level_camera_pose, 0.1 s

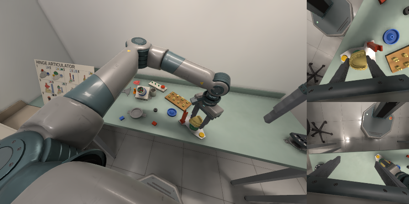R 418 264 148, 0 100 0, -90 0 43, 128. L 243 494 310, 0 100 0, -42 0 91, 60. Base. Head 25 47. Camera 563, 0 73 68, 100 0 0
R604566287500600500410500543128 L561624327500600500458500591060 B500500500 E500500

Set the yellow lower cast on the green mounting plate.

L561626327500600500458500591050
